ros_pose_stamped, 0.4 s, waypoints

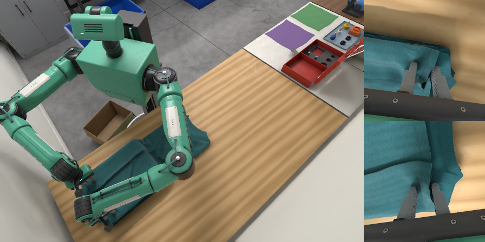R 574 32 901, -6 3 -100, 87 -49 -7, 26. L 664 197 902, -6 3 -100, 86 -51 -7, 26. Base. Camera 652 604 1900, -46 -24 -86, -36 93 -7
right_pose: {position: {x: 0.5739, y: 0.0325, z: 0.9005}, orientation: {x: -0.864, y: -0.502, z: 0.017, w: 0.030}}
right_gripper: {position: 0.0264}
left_pose: {position: {x: 0.6644, y: 0.1968, z: 0.9022}, orientation: {x: -0.868, y: -0.496, z: 0.018, w: 0.028}}
left_gripper: {position: 0.0262}
base: {forward: 0.0000, left: 0.0000, turn_left: 0.000}

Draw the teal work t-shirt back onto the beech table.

right_pose: {position: {x: 0.5736, y: 0.0318, z: 0.9046}, orientation: {x: -0.864, y: -0.502, z: 0.016, w: 0.030}}
right_gripper: {position: 0.0404}
left_pose: {position: {x: 0.6647, y: 0.1972, z: 0.9068}, orientation: {x: -0.868, y: -0.496, z: 0.018, w: 0.028}}
left_gripper: {position: 0.0402}
base: {forward: 0.0000, left: -0.0001, turn_left: 0.000}
